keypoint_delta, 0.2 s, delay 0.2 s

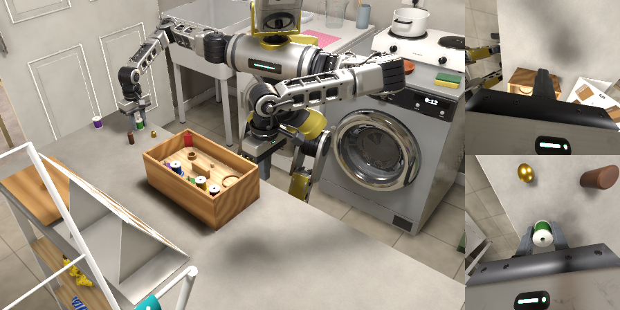R -402 836 1349, 0 100 0, -69 0 -72, 33. L 50 650 793, 0 100 0, -69 0 -72, 0. Base. Camera 852, -3 59 80, 100 5 0

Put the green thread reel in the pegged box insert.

R500497500494499494506499505 B500500500
